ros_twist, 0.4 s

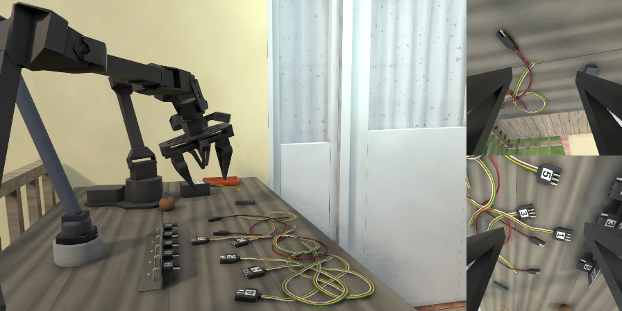R 294 -37 174, 21 16 -96, -91 -32 -25, 66. L 279 299 156, 24 -3 -97, 15 99 0, 53. Camera 310 -795 332, 5 99 -14, 100 -5 -2

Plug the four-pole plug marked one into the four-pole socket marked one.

right_twist: {linear: {x: -0.004, y: 0.070, z: -0.048}, angular: {x: -0.26, y: -0.11, z: 0.69}}
right_gripper: {position: 0.066}
left_twist: {linear: {x: 0.000, y: 0.000, z: 0.000}, angular: {x: 0.00, y: 0.00, z: 0.00}}
left_gripper: {position: 0.053}
